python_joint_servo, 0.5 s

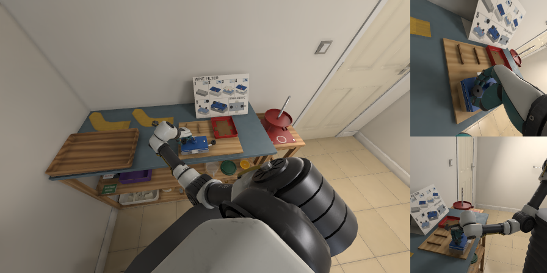R joints 25 -6 71 -41 -88 75, 520 -286 893, -1 0 -100, 25 -97 0, 31, tips 15 23 124, 24 69 125, 7 70 125, -10 43 56, -22 42 51. Torso joints 440. Base. Head -41 50. Camera 52 -53 1539, 49 -42 -77, -65 -76 0
arm.servo_j([0.441, -0.097, 1.247, -0.715, -1.536, 1.316])
arm.gripper.move(0.031)
arm.move_thumb(0.015, 0.023, 0.124)
arm.move_index(0.024, 0.069, 0.125)
arm.move_middle(0.007, 0.070, 0.125)
arm.move_ring(-0.010, 0.043, 0.056)
arm.move_little(-0.022, 0.042, 0.051)
torso.move(0.440)
base.move(0.000, 0.000, 0.000)
head.move(-0.711, 0.868)

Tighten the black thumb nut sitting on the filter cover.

arm.servo_j([0.243, 0.117, 1.632, 0.017, -1.239, 0.164])
arm.gripper.move(0.037)
arm.move_thumb(0.015, 0.020, 0.125)
arm.move_index(0.024, 0.073, 0.126)
arm.move_middle(0.007, 0.073, 0.125)
arm.move_ring(-0.010, 0.041, 0.062)
arm.move_little(-0.021, 0.039, 0.059)
